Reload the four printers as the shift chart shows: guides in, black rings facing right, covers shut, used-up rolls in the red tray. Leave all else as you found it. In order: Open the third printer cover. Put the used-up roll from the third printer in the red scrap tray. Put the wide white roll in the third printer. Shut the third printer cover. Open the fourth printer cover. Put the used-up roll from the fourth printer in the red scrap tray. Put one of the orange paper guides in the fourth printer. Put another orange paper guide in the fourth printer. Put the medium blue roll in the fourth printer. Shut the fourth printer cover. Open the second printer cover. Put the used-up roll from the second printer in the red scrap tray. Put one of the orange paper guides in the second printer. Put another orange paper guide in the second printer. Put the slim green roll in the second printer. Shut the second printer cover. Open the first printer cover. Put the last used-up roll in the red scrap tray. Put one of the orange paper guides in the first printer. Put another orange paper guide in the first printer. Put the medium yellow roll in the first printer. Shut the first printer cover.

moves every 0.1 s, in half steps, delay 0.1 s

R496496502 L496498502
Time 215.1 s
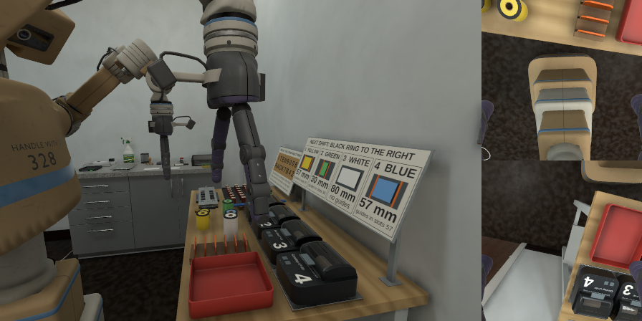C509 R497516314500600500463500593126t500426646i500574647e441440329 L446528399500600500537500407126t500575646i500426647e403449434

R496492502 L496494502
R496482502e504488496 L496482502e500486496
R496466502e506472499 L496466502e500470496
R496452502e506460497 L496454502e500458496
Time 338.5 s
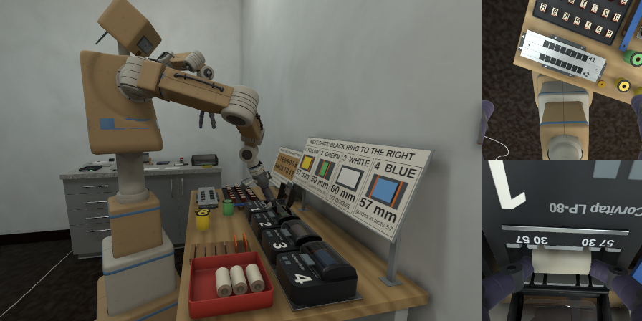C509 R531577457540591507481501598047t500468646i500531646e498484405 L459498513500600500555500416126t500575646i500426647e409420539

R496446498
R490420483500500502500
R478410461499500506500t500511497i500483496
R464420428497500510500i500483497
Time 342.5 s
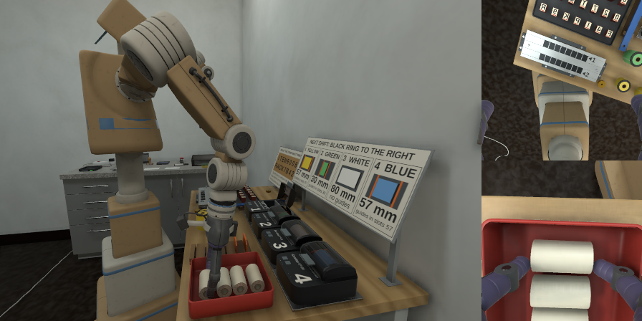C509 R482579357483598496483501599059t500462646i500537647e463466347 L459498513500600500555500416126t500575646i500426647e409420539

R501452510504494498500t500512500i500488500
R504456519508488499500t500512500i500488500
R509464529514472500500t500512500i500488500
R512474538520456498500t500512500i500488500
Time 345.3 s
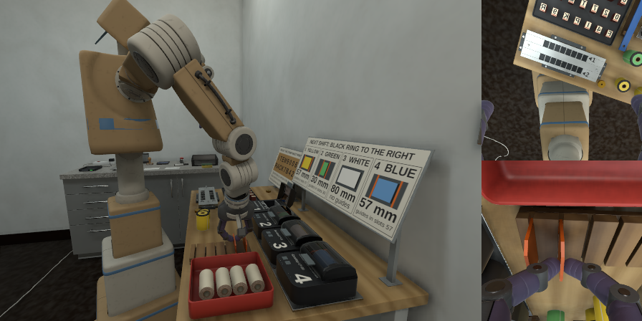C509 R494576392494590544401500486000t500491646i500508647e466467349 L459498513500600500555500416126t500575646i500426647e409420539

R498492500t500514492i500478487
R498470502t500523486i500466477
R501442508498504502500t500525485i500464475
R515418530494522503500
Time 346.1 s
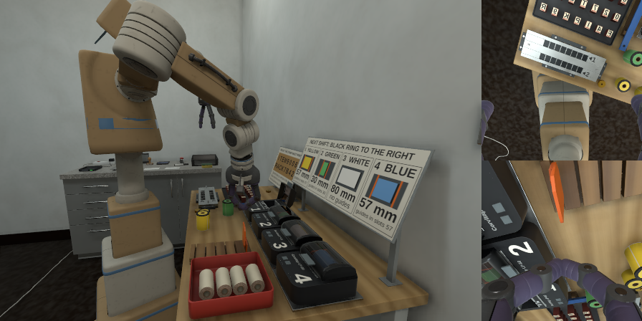C509 R503556405506593537402498521000t500495644i500504645e462464346 L458498513500600500555500416126t500575646i500426647e409420539

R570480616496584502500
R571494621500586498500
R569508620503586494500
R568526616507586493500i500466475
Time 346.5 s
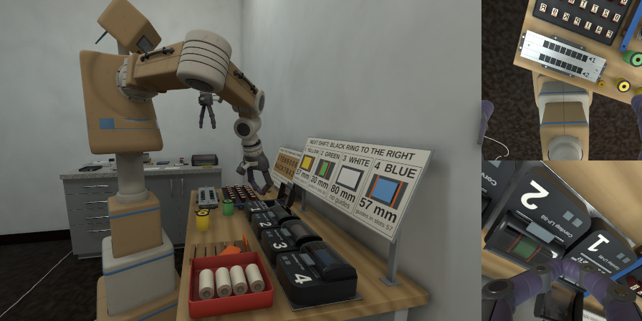C509 R521554432526594524436498577000t500495644i500505645e486469367 L459498513500600500554500416126t500575646i500426647e409420539

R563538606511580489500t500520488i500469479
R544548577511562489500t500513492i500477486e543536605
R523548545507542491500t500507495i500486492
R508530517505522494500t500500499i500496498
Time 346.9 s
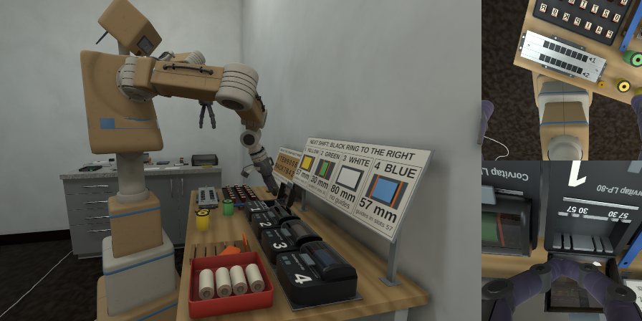C509 R532563449541590515476495597000t500494644i500504645e497476389 L459498513500600500555500416126t500575646i500426647e409419539

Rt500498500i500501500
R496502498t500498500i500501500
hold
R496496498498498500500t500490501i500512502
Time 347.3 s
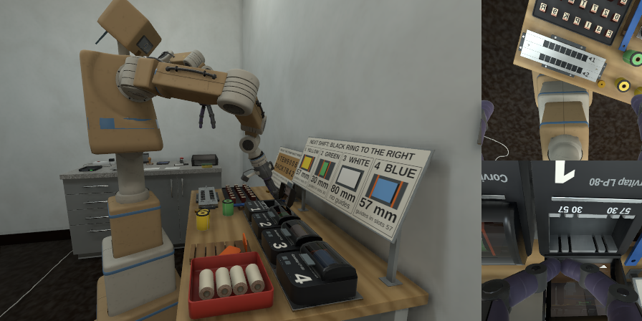C509 R532565449542590514480494598000t500491644i500506646e497478390 L459498513500600500554500416126t500575646i500426647e409419539

R488484483496486502500t500491501
R476476459493470505500t500493501i500510501
R460480425491446509500t500499500i500504500
R447490402489426509500t500501500i500500499
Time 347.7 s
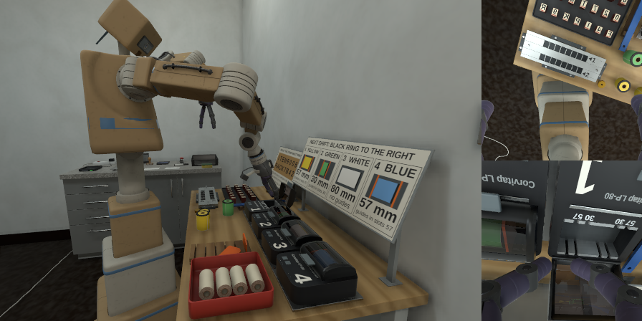C509 R528563441535592518460497592018t500482645i500517647e493474380 L459498513500600500555500416126t500575646i500426647e409419539

R438498386491414507500i500499500
R438504386495412506500
R438512385500410504500t500501500i500499500
R438518386504410502500
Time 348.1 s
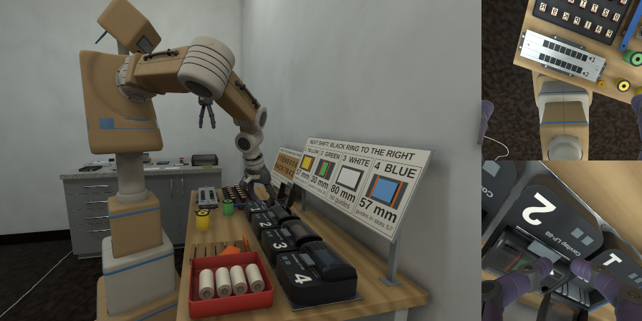C509 R515564418517594530414499551016t500484645i500516647e478469357 L459498513500600500555500416126t500575646i500426647e409419539

R438524388510412499500t500501501i500499500
R443524395513416495500i500499500
R453522412513432493500
R466516440511456495500
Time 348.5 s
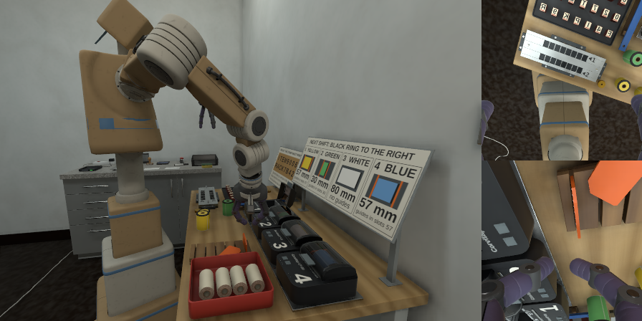C509 R504569397498591542400499496014t500484646i500515647e468466350 L459498513500600500555500416126t500575646i500426647e409420539

R479508468506476499500
hold
R496498500
hold
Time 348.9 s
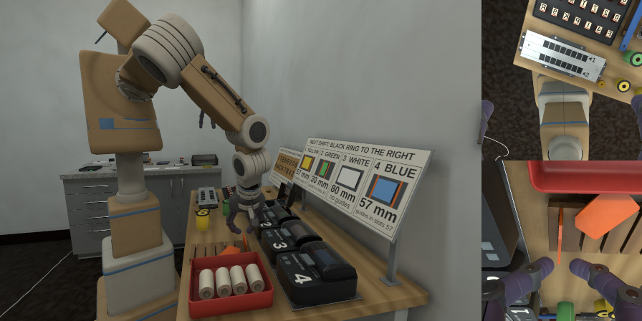C509 R501571392493590544401500485014t500484646i500515647e468466350 L459498513500600500555500416126t500575646i500426647e409420539

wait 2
R498514502498500498500
R500530502t500506500i500495500
R498526502498502500500
R498512500t500506500i500495500
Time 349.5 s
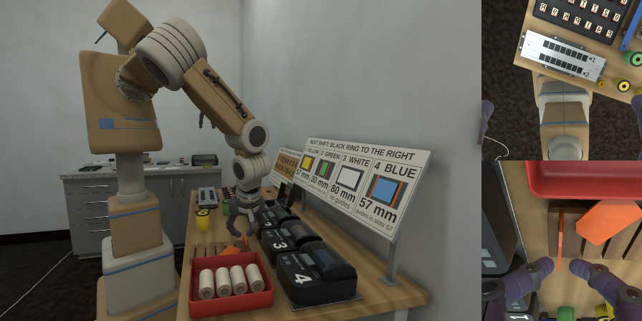C509 R502575393494590543401500485009t500487646i500513647e470468351 L459498513500600500555500416126t500575646i500426647e409420539

R498502502t500506500i500494500
Rt500505500i500494500
Rt500502500i500494500
Rt500510494i500485492
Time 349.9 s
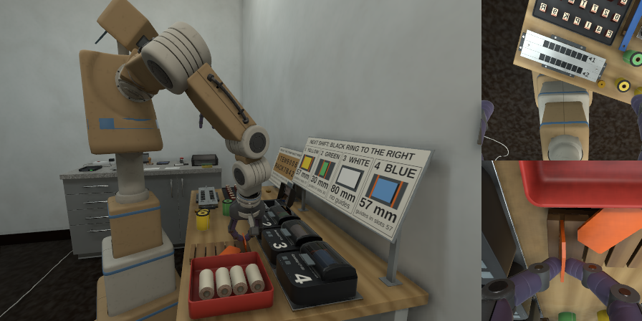C509 R502576393494590543401500486000t500492647i500509647e470468352 L459498513500600500555500416126t500575646i500426647e409420539

R498494502t500520488i500472482
R498476504t500527482i500463472
R503454510500504500500i500464474
R518438538496520502500t500526484i500464474
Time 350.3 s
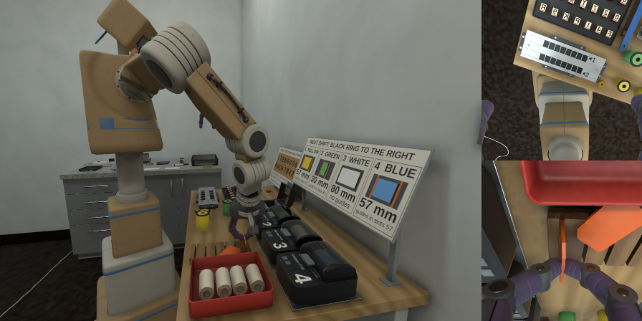C509 R502573393494590543401500487000t500494645i500507646e468467350 L459498513500600500555500416126t500575646i500426647e409420539

R534434570492540503500
R546436594487560505500
R552442608487576507500
R554450613491584505500
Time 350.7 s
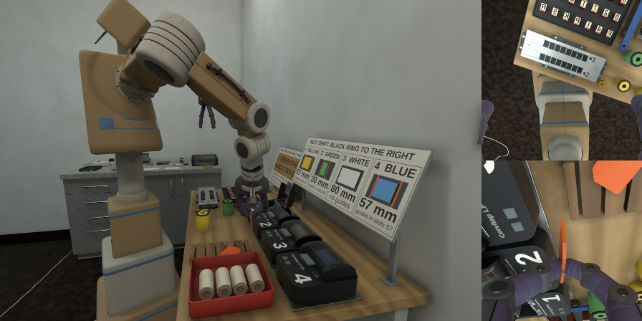C509 R510561408506593537402498519000t500494645i500507646e472467353 L459498513500600500555500416126t500575646i500426647e409420539

R556458615496584502500e577514569
R557470617498586498500e587510590
R557484617503586494500
R552512612507586493500
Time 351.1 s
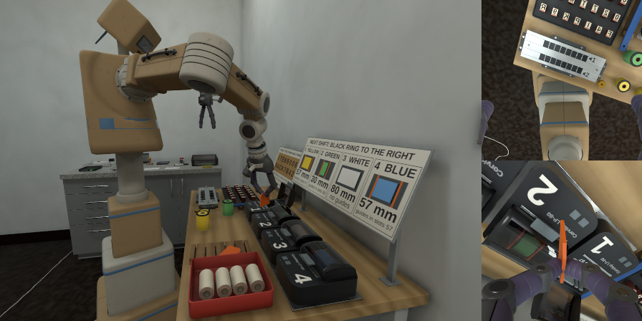C509 R523554431524594525431499572000t500494645i500507646e489469370 L459498513500600500555500416126t500575646i500426647e409420539

R546538598511580491500
R529556568511564491500
R510556533509544493500
R499536508505524494500
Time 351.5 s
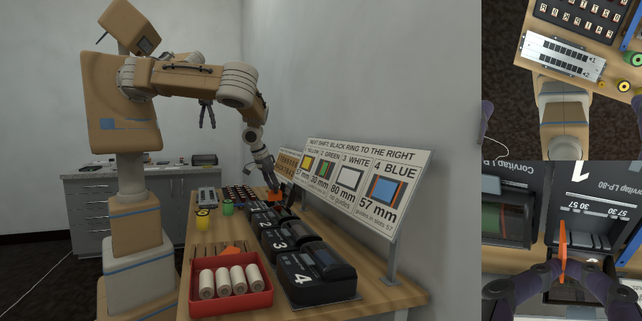C509 R532561448538591516470496595000t500494645i500507646e496475387 L459498513500600500554500416126t500575646i500426647e409420539

hold
hold
hold
hold
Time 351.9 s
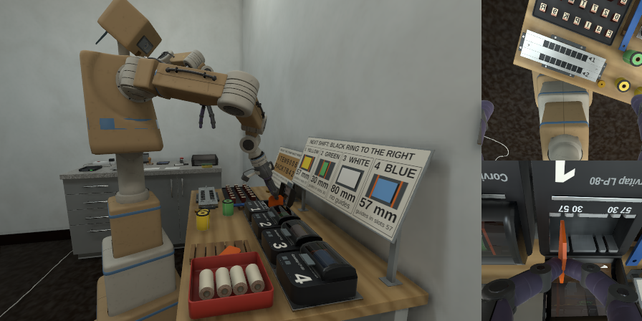C509 R532565449542590514480494598000t500494645i500507646e497478390 L459498513500600500554500416126t500575646i500426647e409420539

hold
R496498500
hold
R496498500
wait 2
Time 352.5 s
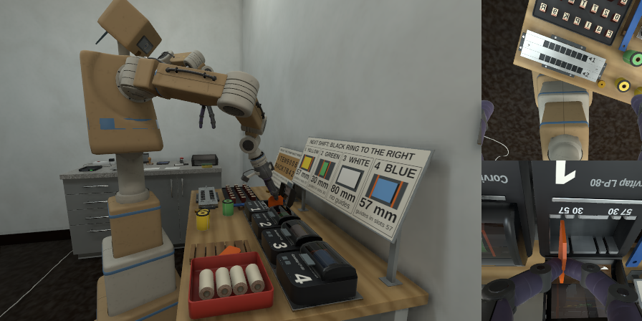C509 R532566449542590514480494598000t500494645i500507646e497479390 L459498513500600500555500416126t500575646i500426647e409420539

hold
R498498500502500500500
R496498500504498502500
R496500500
R496502502502498500500
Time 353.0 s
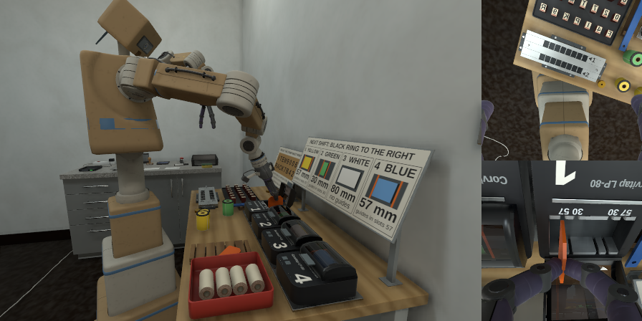C509 R532566449540590515479493598000t500494645i500507646e496479389 L459498513500600500555500416126t500575646i500426647e409420539

R496504502
R496506500
R498508500
R498510500t500525485i500463473
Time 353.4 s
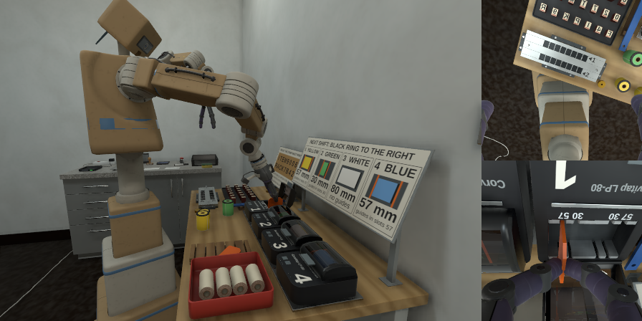C509 R532568449541590516479492597000t500494645i500507646e496480389 L459498513500600500555500416126t500575646i500426647e409420539

R496508500
R496508502
R498508502
R498508500
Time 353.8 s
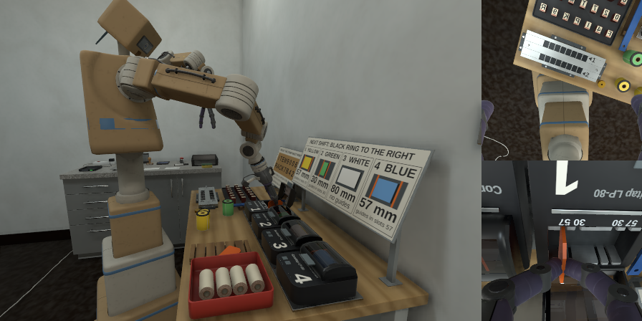C509 R532571449541590516479492597000t500494645i500507646e496481389 L459498513500600500555500416126t500575646i500426647e409420539

R496508500
R496508500
R496508500t500513494i500479489
R498506500t500499500i500499500
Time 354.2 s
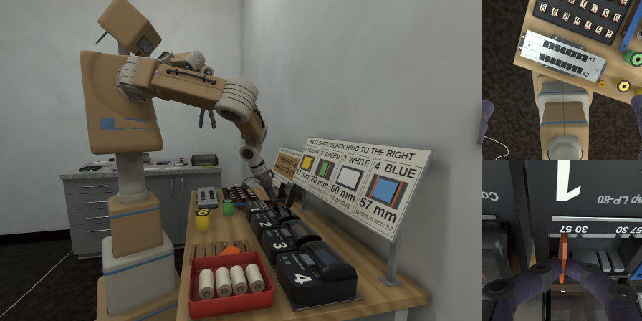C509 R532573449541590516479492597000t500494645i500507646e495482390 L459498513500600500555500416126t500575646i500426647e409420539

R498504500t500498500i500502500
Rt500496500i500504500
Rt500494500i500506500
Rt500492500i500506499
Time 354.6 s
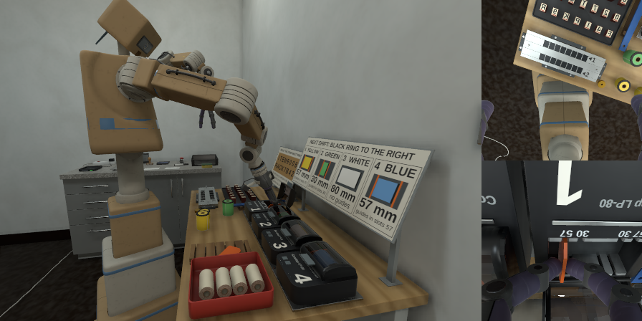C509 R532574449541590516479492597003t500492645i500511647e495483390 L459498513500600500555500416126t500575646i500426647e409420539

Rt500491501i500504500
Rt500490502
R496480498t500490502
R498452498t500490503
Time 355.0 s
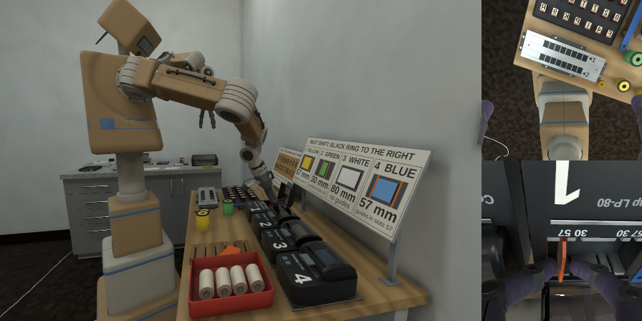C509 R532573449541590516479492597013t500485645i500515647e495482389 L459498513500600500555500416126t500575646i500426647e409420539

R498432500t500496502i500499500e507462495
R498426500t500503500
R498440502t500505500
R498470502
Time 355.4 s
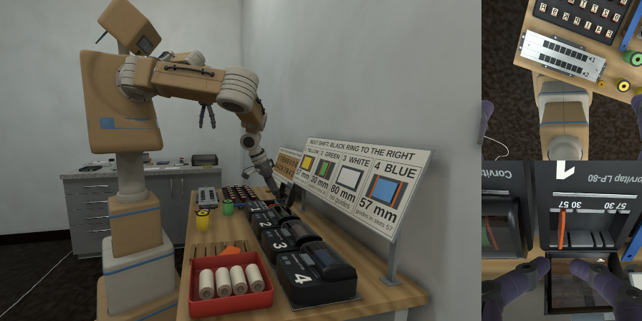C509 R532560449541590516479492597015t500483646i500514647e496475388 L459498513500600500555500416126t500575646i500426647e409419539

R498490502t500502500
hold
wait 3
R496494502
hold
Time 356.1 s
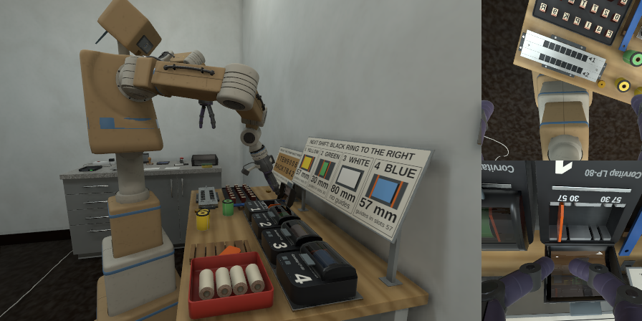C509 R532559449541590516479492597013t500485646i500514647e496475388 L459498513500600500555500416126t500575646i500426647e409419539

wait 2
Rt500497501i500504501
Rt500481505i500519505
Rt500463505i500541505
Rt500449500i500552500
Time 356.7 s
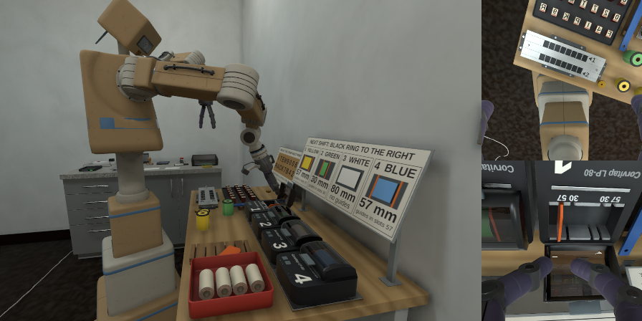C509 R532559449541590516479492597032t500475650i500523650e496475388 L459498513500600500555500416126t500575646i500426647e409419539

Rt500461496i500544495
Rt500476495i500526494
Rt500488496
hold
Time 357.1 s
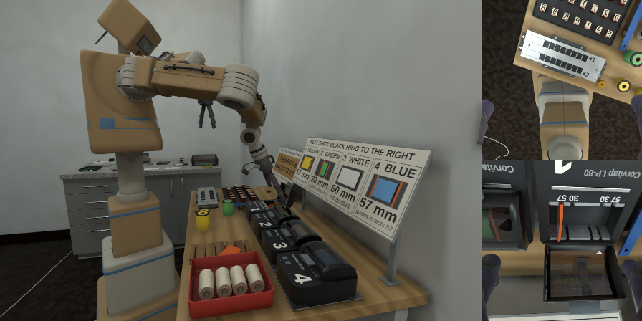C509 R532559449541590516479492597126t500429647i500572647e496475388 L459498513500600500555500416126t500575646i500426647e409419539

Rt500499499i500500499
R489496489498498500500t500513500i500489500
R479494472498496502500t500513500i500488500
R469494454496492504500t500512500i500489500
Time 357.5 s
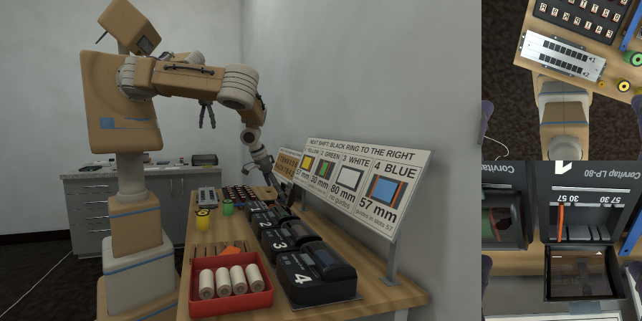C509 R531559447540590516478493597119t500432647i500568647e496474385 L459498513500600500555500416126t500575646i500426647e409419539

R462496445491488505500t500507499i500490499
R460500443487482507500t500506500i500489500
R462502443487478509500t500505500i500489500
R462502443487474511500t500506500i500488500
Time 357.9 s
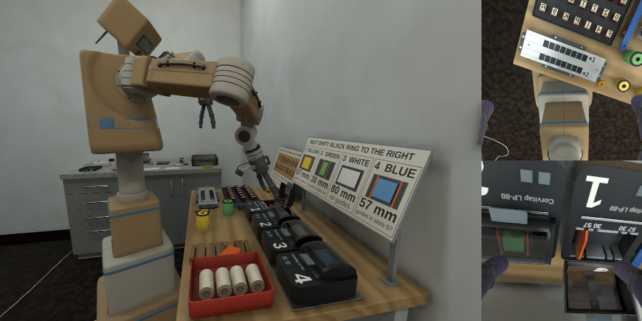C509 R524559436535593514468498595095t500443646i500554647e492473376 L459498513500600500554500416126t500575646i500426647e409419539

R462504443487474511500t500507500i500488496
R462506443485474510500t500508500i500488492
R462510443487474511500t500508500i500487485
R462510443487474511500t500508497i500491487
